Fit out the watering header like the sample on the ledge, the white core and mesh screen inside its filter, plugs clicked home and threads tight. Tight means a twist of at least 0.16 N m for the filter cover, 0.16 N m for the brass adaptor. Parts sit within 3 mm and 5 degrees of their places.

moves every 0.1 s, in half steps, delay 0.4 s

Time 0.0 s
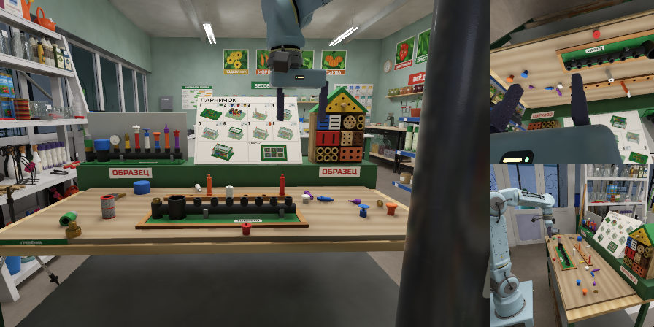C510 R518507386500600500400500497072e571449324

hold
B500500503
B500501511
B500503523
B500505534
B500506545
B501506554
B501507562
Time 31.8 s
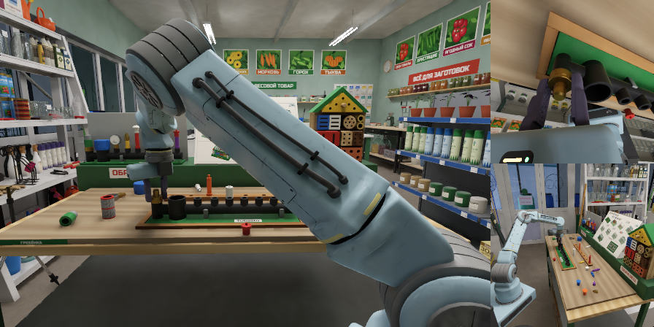C510 R444559417501600501581499558029e476489343

R503500501500514500500
R503500501500514500500
R503500501502516499500
R503500501502516499500
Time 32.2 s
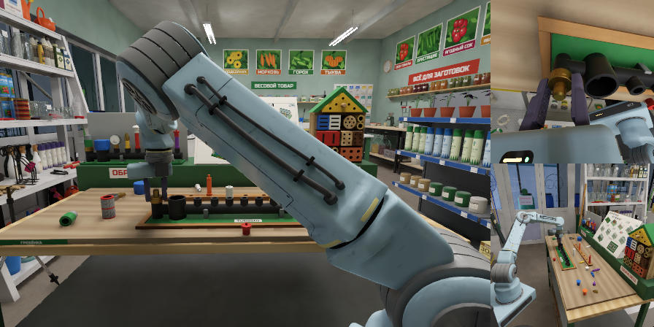C510 R444559416501600501592499539028e474491341

R503500501500516500500
R503500501500516500500
R500500500500496500500
hold
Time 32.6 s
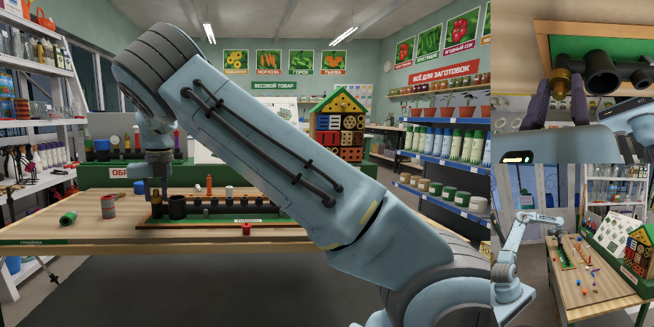C510 R444559415501600501596499528028e473492340

hold
hold
hold
R500502500500508500500
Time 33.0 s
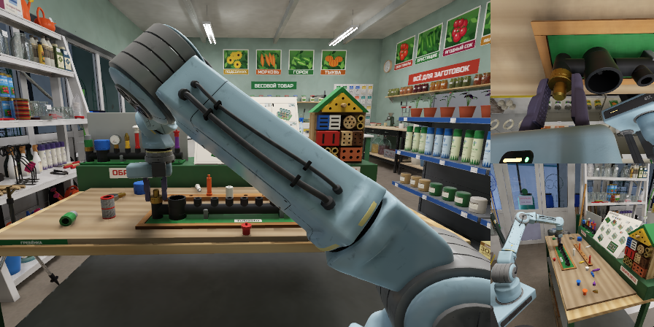C510 R444559415501600501597499525028e472492339

R501502497500516500500
R500502500500514500500
R500502500
hold
hold
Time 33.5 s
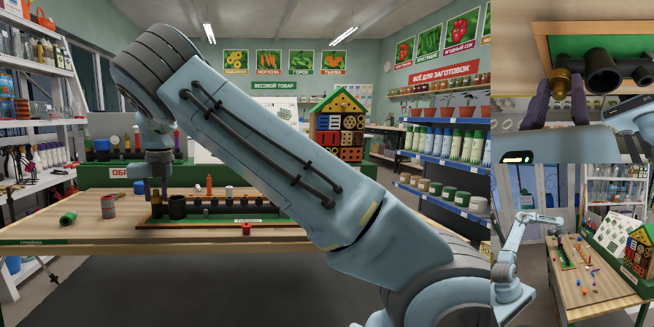C510 R444559415501600501597499523028e472492339

R501502497500516500500e488514492
R501502497500528500500e477526485
R499502498500520500500
R500502500
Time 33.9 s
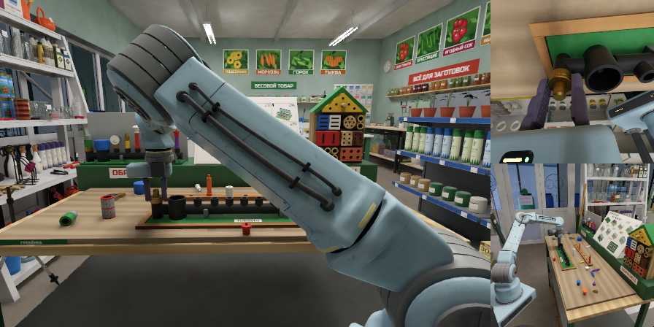C510 R444559415501600501598499518028e472493339

hold
hold
R500502500500508500500
R499502498500514500500e486516492
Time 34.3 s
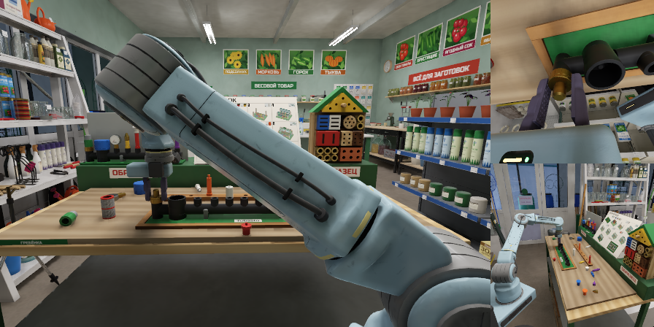C510 R444559415501600500600499505028e469496337

R500502500500512500500
R500502500
hold
hold
R502502499500500500510
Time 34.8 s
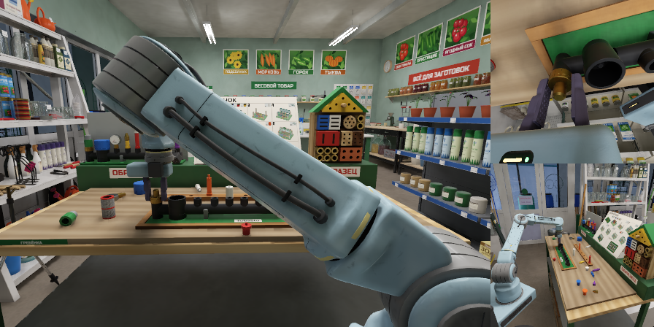C510 R444559414501600500600499501028e468497336

R503500501500500500507e494508496
R504500500e491514495
R504496500e493510494
R504474499
R503452501500496500500
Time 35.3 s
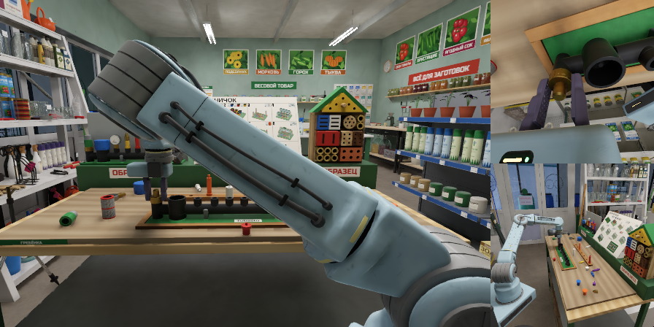C510 R444559414501600500600500499028e467497336

R511446506500478500500
R524452517500460500494
R543466528500450500500
R560482539500444500500
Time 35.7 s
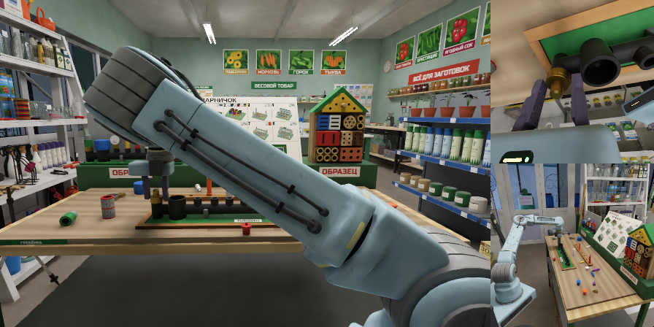C510 R445557414501600500600499499036e466499335

R570494548500440500500
R575498550500440500500
R578502551500442500500
R579506553500444500500
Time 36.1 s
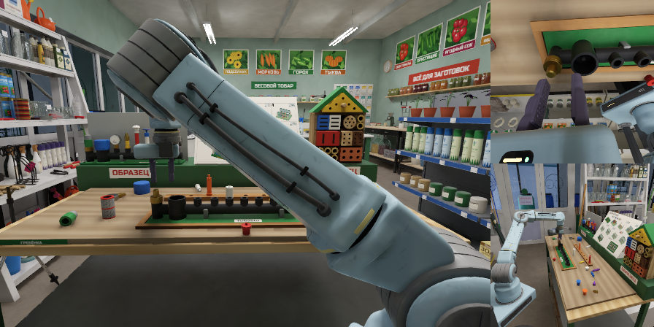C510 R451547418501600501597499525030e473490339

R576510552500444500500
R575514550499444498500
R564516542499450498500
R552520533500456500500
